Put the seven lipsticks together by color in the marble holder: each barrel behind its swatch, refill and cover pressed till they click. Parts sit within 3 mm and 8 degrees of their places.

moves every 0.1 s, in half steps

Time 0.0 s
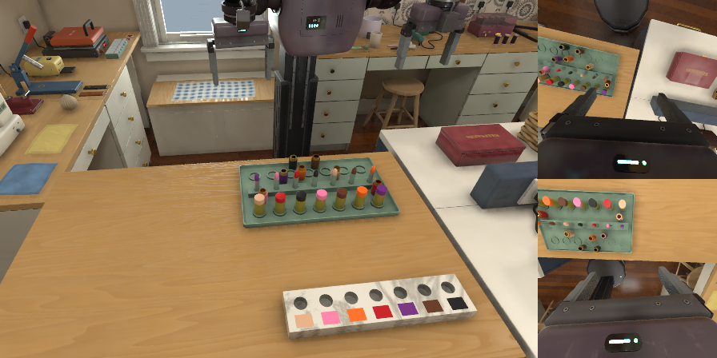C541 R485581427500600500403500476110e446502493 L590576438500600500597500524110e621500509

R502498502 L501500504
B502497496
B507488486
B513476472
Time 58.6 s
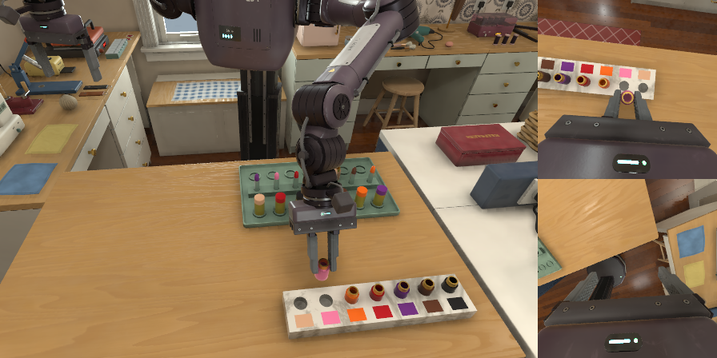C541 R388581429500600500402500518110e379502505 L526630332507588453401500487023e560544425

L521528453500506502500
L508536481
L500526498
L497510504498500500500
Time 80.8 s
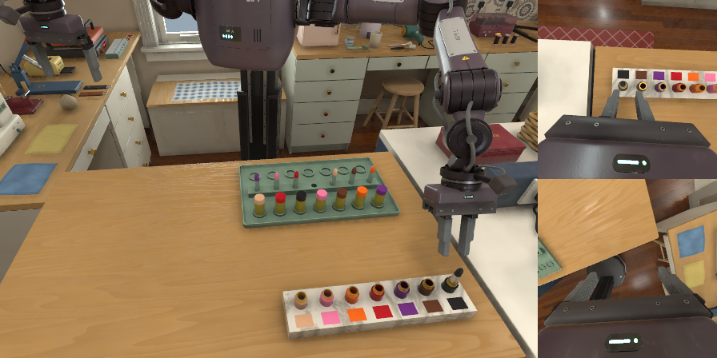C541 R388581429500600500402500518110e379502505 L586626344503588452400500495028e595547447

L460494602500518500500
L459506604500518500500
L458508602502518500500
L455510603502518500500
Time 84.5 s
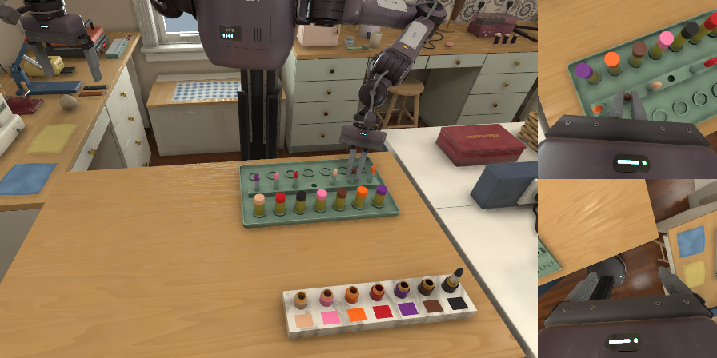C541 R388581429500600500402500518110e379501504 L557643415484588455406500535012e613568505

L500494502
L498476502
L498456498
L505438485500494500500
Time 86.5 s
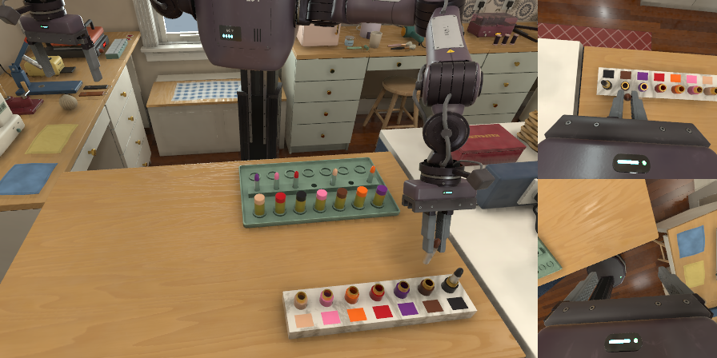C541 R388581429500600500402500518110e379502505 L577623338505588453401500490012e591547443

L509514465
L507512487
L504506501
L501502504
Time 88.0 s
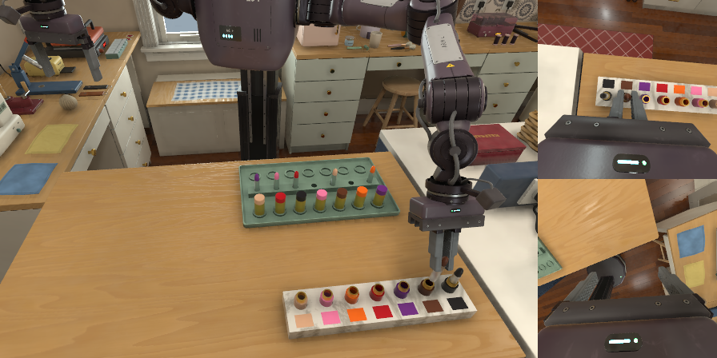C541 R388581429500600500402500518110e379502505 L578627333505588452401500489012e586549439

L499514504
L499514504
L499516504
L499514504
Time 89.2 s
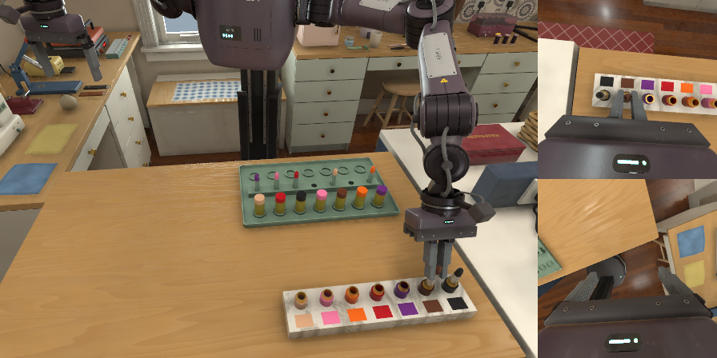C541 R388581429500600500402500518110e379501505 L578634333505588452401500489012e585551437

L499518504
L499520504
L500522502
L501524504
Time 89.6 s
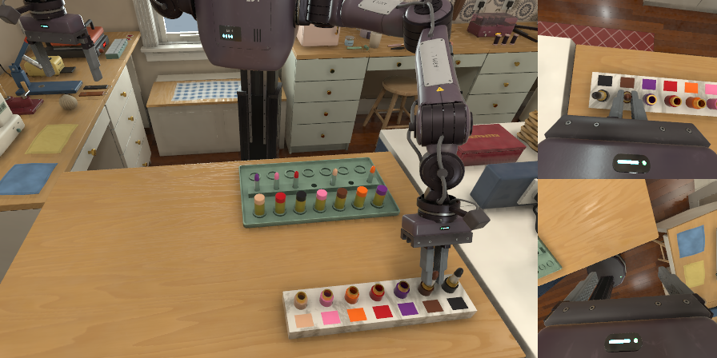C541 R388581429500600500402500518110e379502505 L578638333505587451401499488012e585553437

L501532504
hold
hold
hold
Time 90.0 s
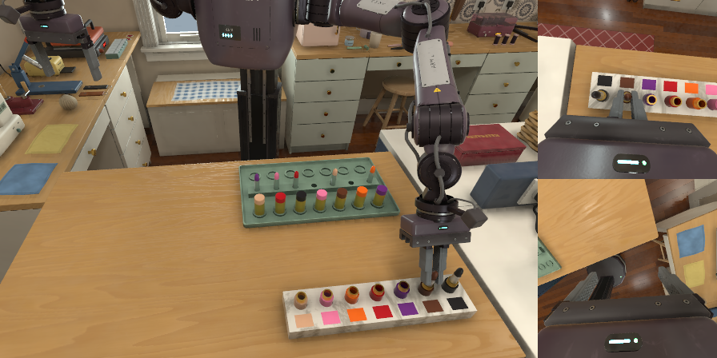C541 R387582429500600500402500518110e379502504 L578638333506587450401500488012e585554437

hold
L503514505
L503502505506500499516
L501498504
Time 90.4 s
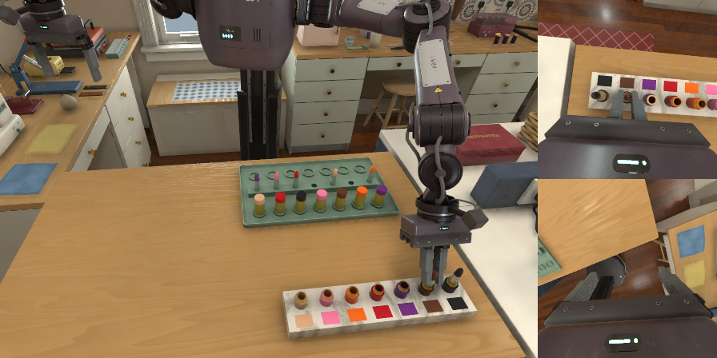C541 R388582429500600500402500518110e379502504 L578638332506587452401500488012e585553437

L501498504502500500500
hold
hold
hold
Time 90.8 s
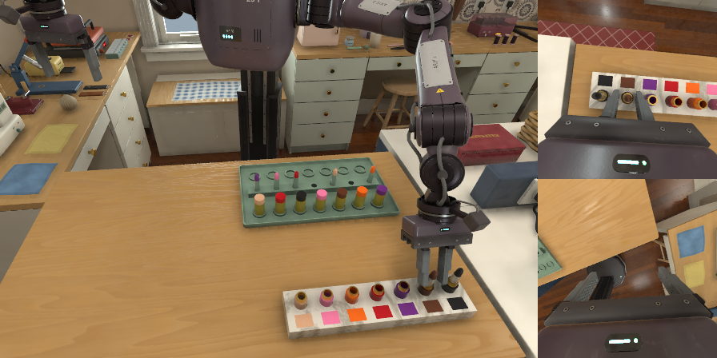C541 R388581429500600500402500518110e379502505 L578638333506588452401500488028e585553437

L499494504
L499476504
L497452504
L487428512
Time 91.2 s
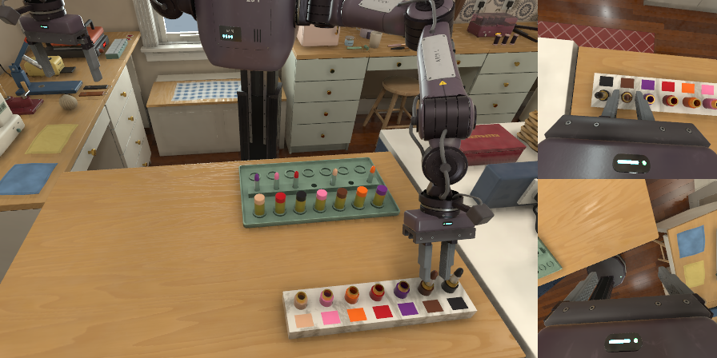C541 R388581428500600500402500518110e379502505 L578633333506588452401500488028e586551438

L474420528
L450448547
L430486564
L421508570e515496515
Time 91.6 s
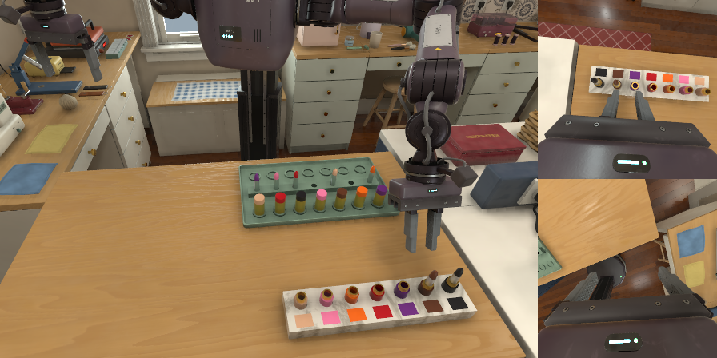C541 R388581429500600500402500518110e379502505 L568622342506588452401500488028e591546443

L419510570e508494510
L419508570e503496505
L421508572e500502500
L421508572e491496492
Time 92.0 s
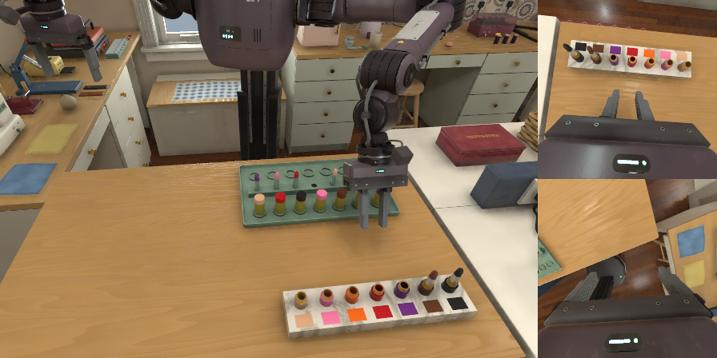C541 R388581429500600500402500518110e379502505 L550624357506588452401500488028e593546446

L421510572
L421508572
L421508570
L421510570
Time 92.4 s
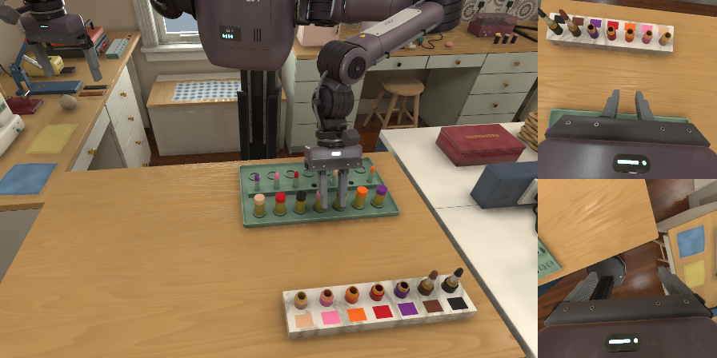C541 R388581429500600500402500518110e379502505 L533626372506588452401500488028e590545442

L421510570
L421508570e447490461
L421508572e437484459
L421508572e421470458
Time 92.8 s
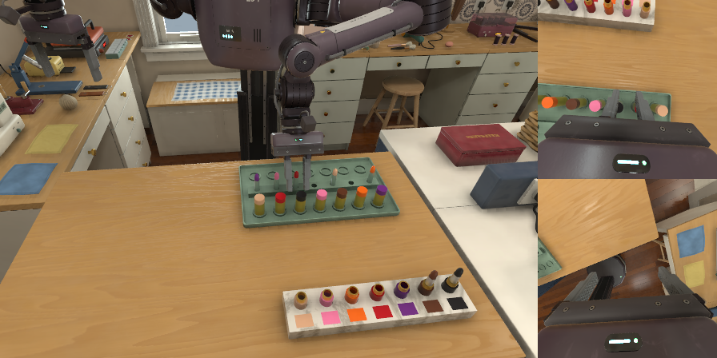C541 R388581429500600500402500518110e379502505 L515629388506588452401500488028e579543434

L421508570e405452463
L423506569e396452469
L430506564e398460478
L445506550e417468488
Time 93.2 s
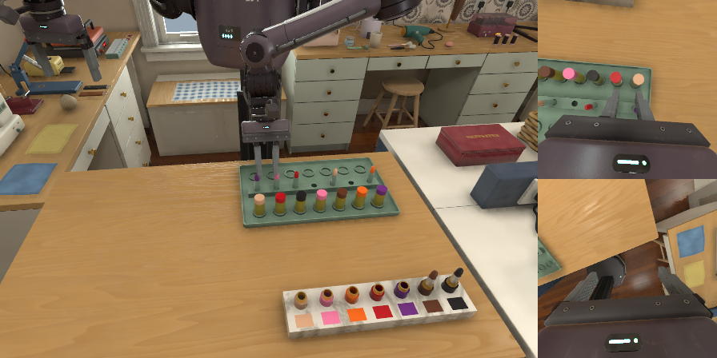C541 R388581429500600500402500518110e379501505 L498630402506588452401500488028e557533427

L464504536e435476497
L484500519e467484502
L498500508
hold
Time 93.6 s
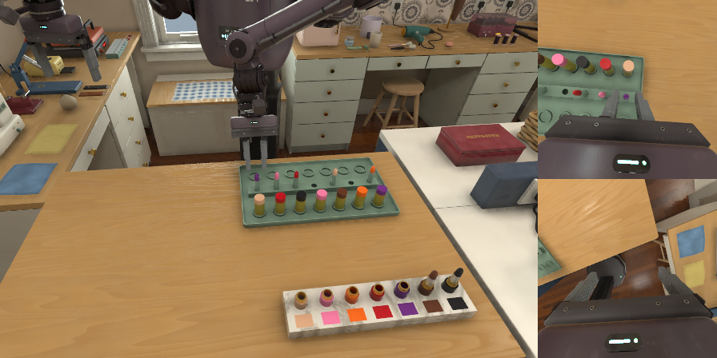C541 R387582429500600500402500518110e379502505 L493631407506588452401500488028e548529427

hold
hold
hold
hold
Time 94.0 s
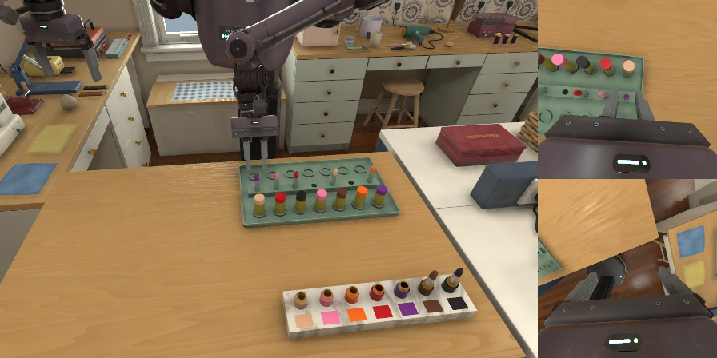C541 R388582429500600500402500518110e379502505 L493631407506588452401500488028e548529427

L504500501
hold
hold
hold
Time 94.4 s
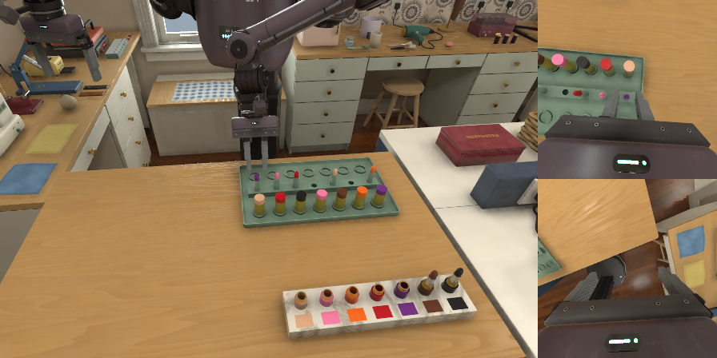C541 R388581429500600500402500518110e379502505 L493631407506588452401500488028e548529427

hold
L502524500
L504548501
L504554501
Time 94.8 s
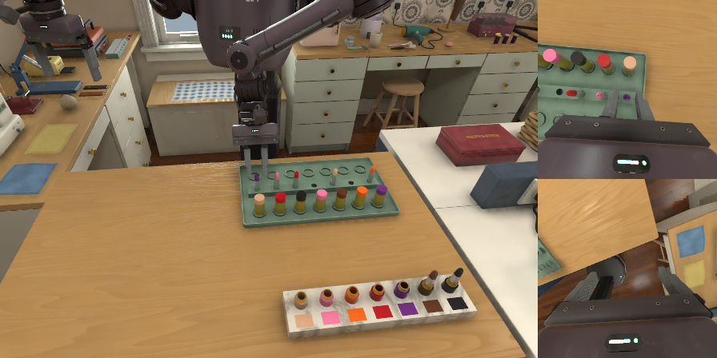C541 R388581429500600500402500518110e379502505 L493638407506588452401500488028e547533426

L504544501
L502526502
hold
hold
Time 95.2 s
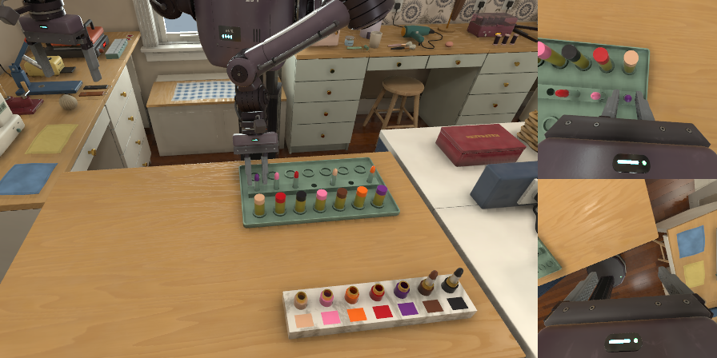C541 R388582429500600500402500518110e379502505 L493643407506588452401500488028e545537424

L502498502500500500472
hold
hold
hold
hold
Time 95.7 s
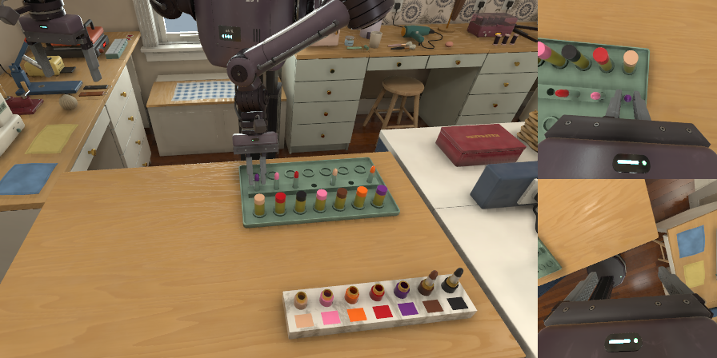C541 R388582429500600500402500518110e379502505 L493643407506588452401500488013e545537424

hold
L504494503
L504474503
L504452499
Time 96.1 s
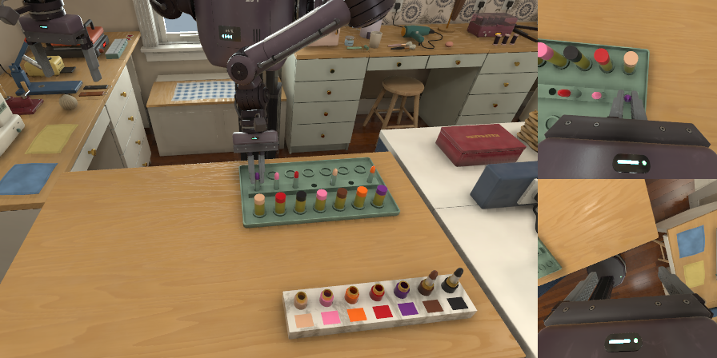C541 R388582429500600500402500518110e379502505 L493641407506588453401500488012e546535425

L520432483e539458520
L537426467e564456527
L555442448e578470530
L568464432
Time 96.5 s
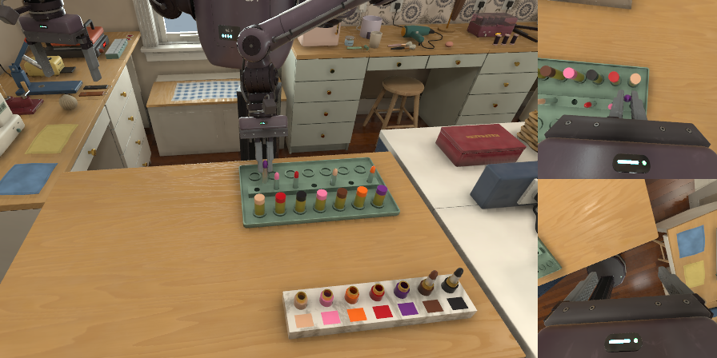C541 R387581429500600500402500518110e379502505 L500627399506588452401500488012e559527430

L574480423
L576490423
L576494423e571534522
L576494425e563540521
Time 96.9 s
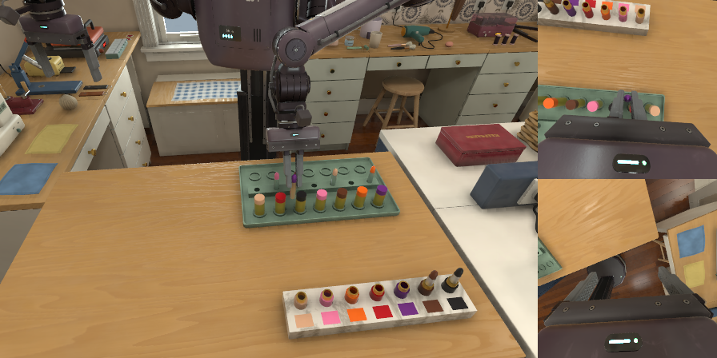C541 R388582429500600500402500518110e379502505 L516624382506588453401500488012e576531436

L576494425e553542519
L574494425
L576496425
L574496425
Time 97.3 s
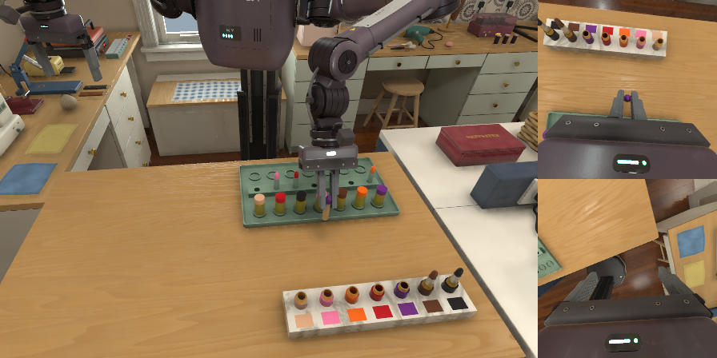C541 R388581429500600500402500518110e379501505 L533623365506588453401500488012e585537440

L574496425e512524502
L574494425
L576494425
L574496425
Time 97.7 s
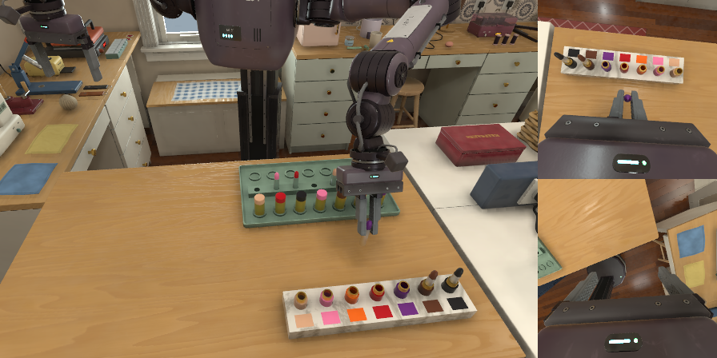C541 R388581429500600500402500518110e379501505 L550623348506588453401500488012e586541440

L569500428
L566502433
L548508450
L530514469498500500500
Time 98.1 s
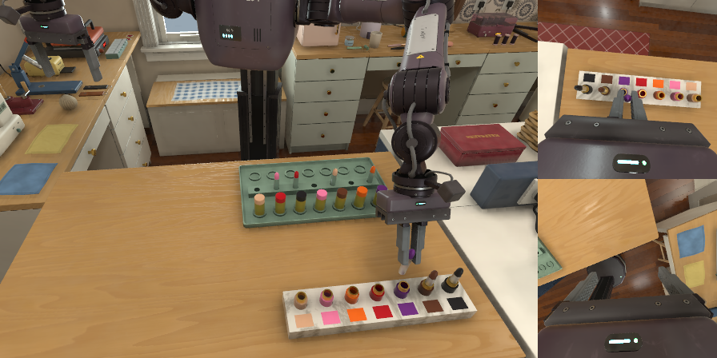C541 R388581429500600500402500518110e379501505 L564624333506588453401500488012e581544436

L514512489
L504504499
L499500504
hold
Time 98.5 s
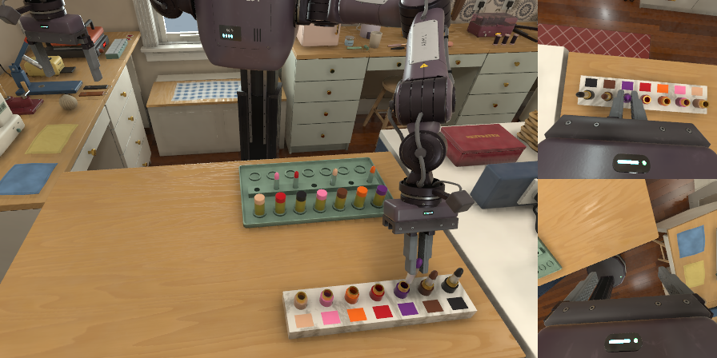C541 R388581429500600500402500518110e379501505 L566626331506588452401500488012e580545435

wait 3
L499498504
hold
hold
L499498504
hold
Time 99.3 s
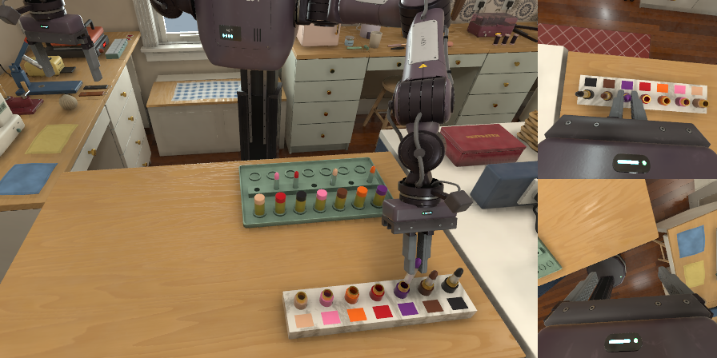C541 R388581429500600500402500518110e379501505 L566626331506588452401500488012e580545435

hold
L500504502
L500510502
L500514502
L500512502
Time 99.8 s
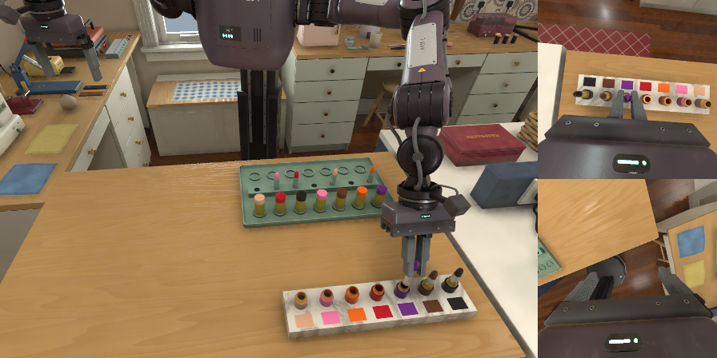C541 R388581429500600500402500518110e379501505 L566628331506588452401500488012e580546434

L499514504
L499516504
hold
L500500502
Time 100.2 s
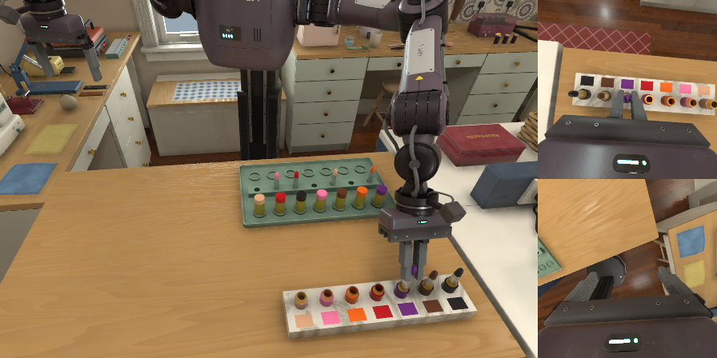C541 R388581429500600500402500518110e379501505 L566632331506588452401500488012e580548434

hold
hold
hold
L499510504
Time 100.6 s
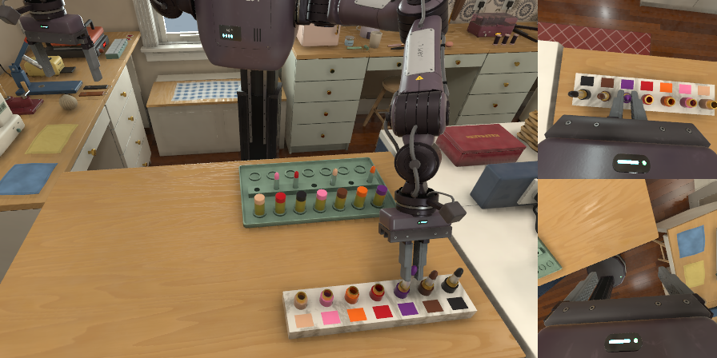C541 R388581429500600500402500518110e379501505 L566632331506588452401500488012e580548434

L499522504
L500524502
L500520502
L499520504
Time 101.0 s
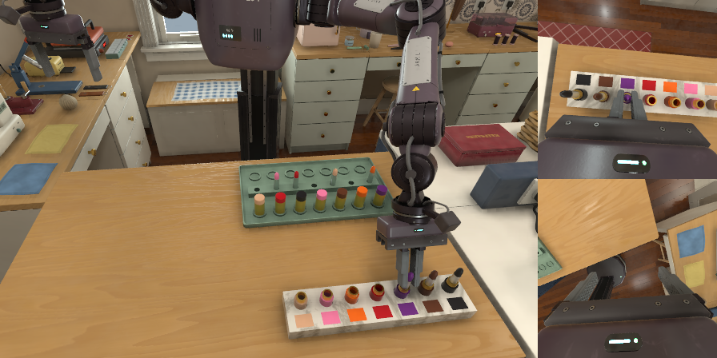C541 R388581429500600500402500518110e379501505 L566637331506588452401500488012e579550433

L499524504
L501528504
L501534504
L501536504
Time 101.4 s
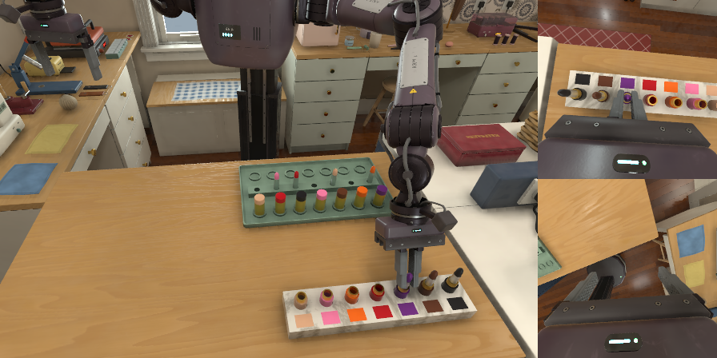C541 R387581430500600500402500518110e379501504 L565638331506587450401500488012e579552433

hold
L501534504
hold
L501530506
L501516506
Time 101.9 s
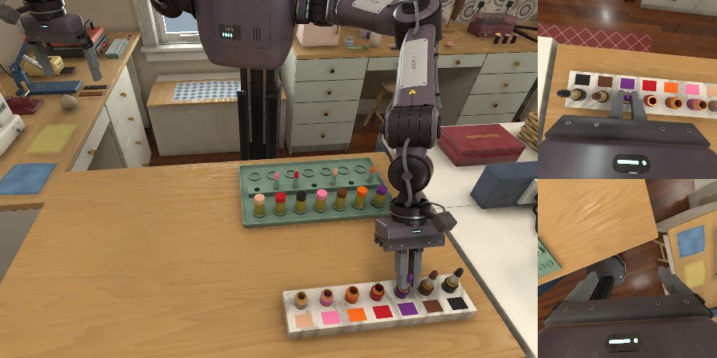C541 R388582429500600500402500518110e379501504 L565638331507587450401501488012e579552433

L501502504506502501516
L501498504
L501498506502500502500
hold
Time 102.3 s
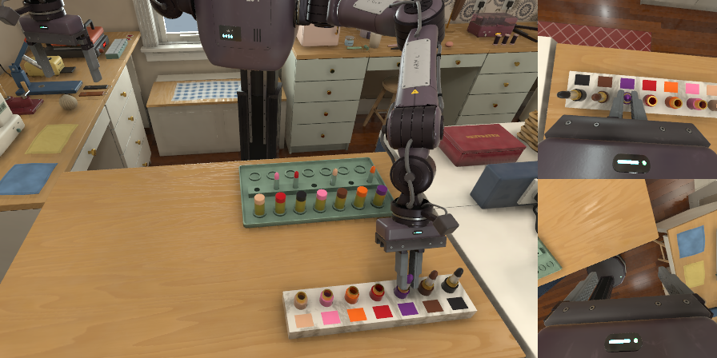C541 R388582428500600500402500518110e379501504 L565638331506588452401500488017e579551433

hold
hold
L500494502
L500474502
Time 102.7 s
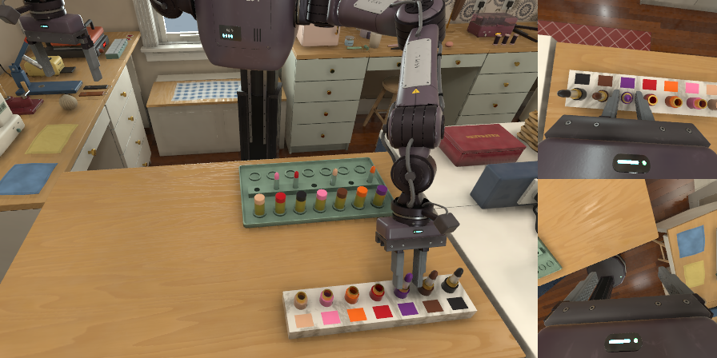C541 R388581429500600500402500518110e379501505 L566638331505588452401500488028e579551433

L497448506e498474502
L490426518e508460512
L481418537
L465440562
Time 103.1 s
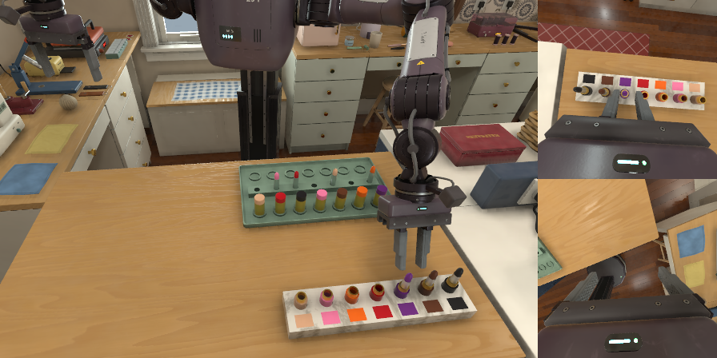C541 R388581429500600500402500518110e379502505 L563624334505588452401500488028e583543437

L453474583
L447498592
L445512593500500500503
L445516593
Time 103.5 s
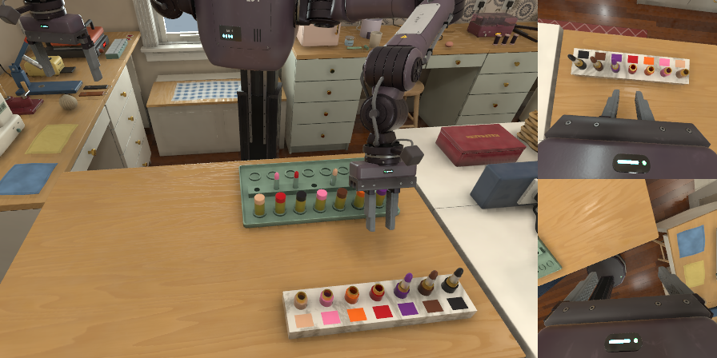C541 R388581429500600500402500518110e379502505 L552621353506587452401500488028e592542445

L445516593e512498513
L445516595
L445516595502500500500
L447516596
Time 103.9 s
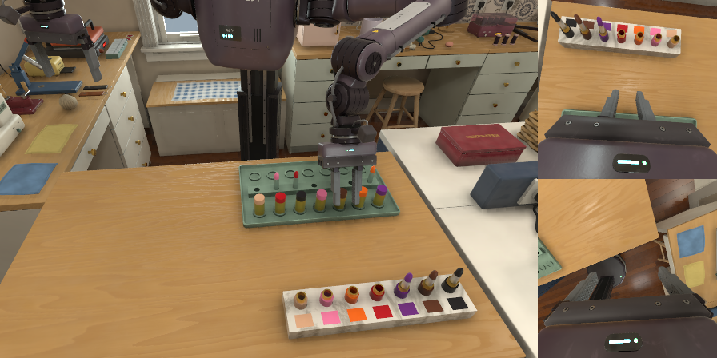C541 R388581429500600500402500518110e379501505 L540625374506588452401500488031e595542448

L445514593
L445514593
L445516593e469488471
L447516592
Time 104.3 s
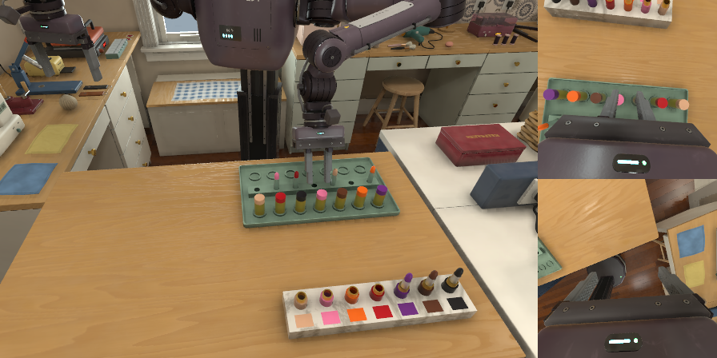C541 R388581429500600500402500518110e379501504 L528628394505588452401500488031e591541444

L451512586
L460510568
L474508548
L489504526
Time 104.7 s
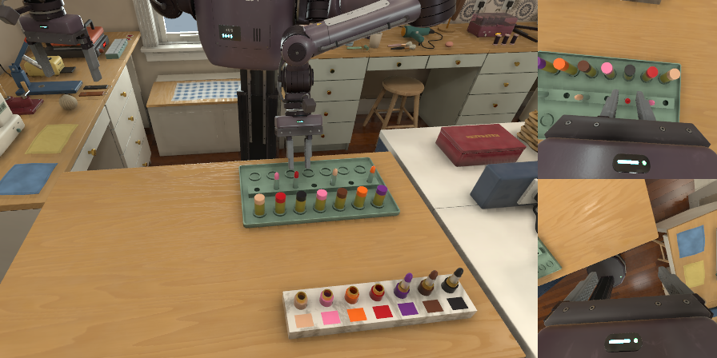C541 R388581429500600500402500518110e379501504 L519631409506588452401500488031e582540437

hold
hold
hold
hold
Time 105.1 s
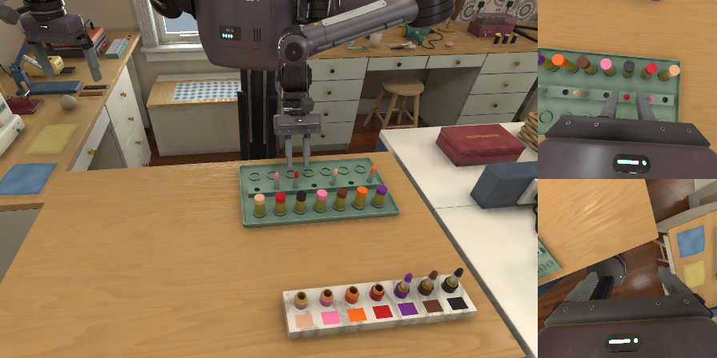C541 R388581429500600500402500518110e379501504 L519631410506588452401500488031e581540437

hold
hold
L500500500
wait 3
L502524502
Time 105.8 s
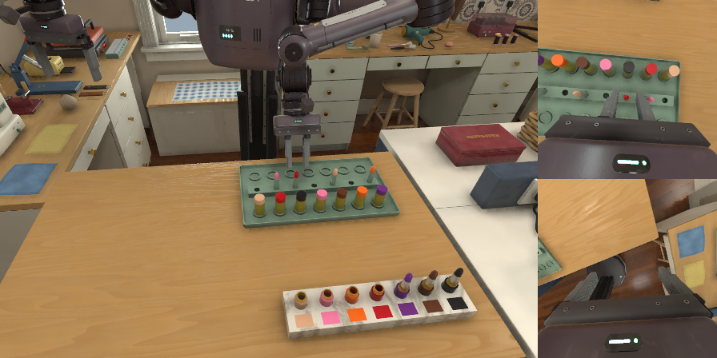C541 R388581429500600500402500518110e379501504 L519631410506588452401500488031e581540437

L501548504
L501554504e485526485
L502546502e490518490
L502526502
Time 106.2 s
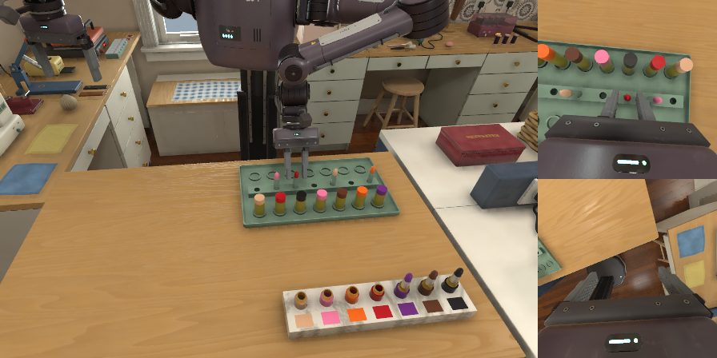C541 R388582429500600500402500518110e379502504 L519642410506588453401500488031e579545434

hold
hold
L502498502500500500469
hold
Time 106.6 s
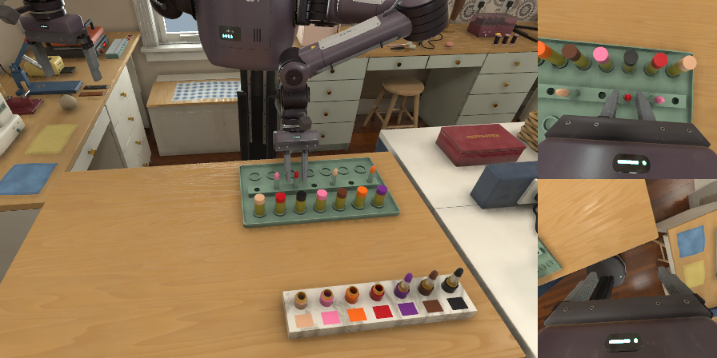C541 R388581429500600500402500518110e379502505 L519643410506588452401500488031e579545434

hold
hold
hold
hold
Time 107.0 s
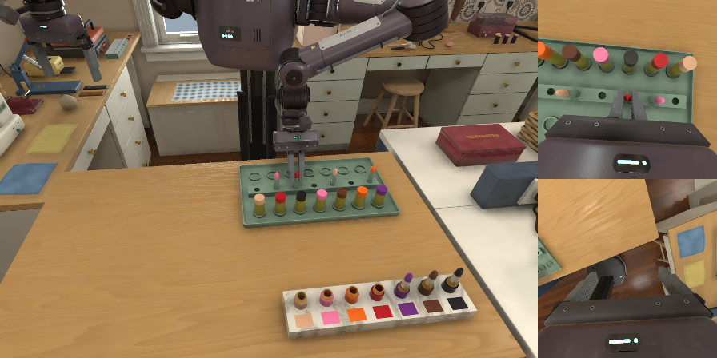C541 R388581429500600500402500518110e379502504 L519643410506588453401500488012e579545434

L500494502
L500476502
L502454498
L509436483
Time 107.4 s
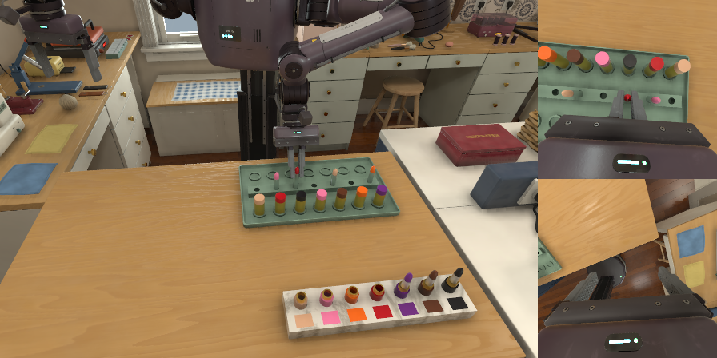C541 R388581429500600500402500518110e379502505 L519638409505588452401500488012e580543435

L518428463
L528440440
L536460419
L540478410e524502521
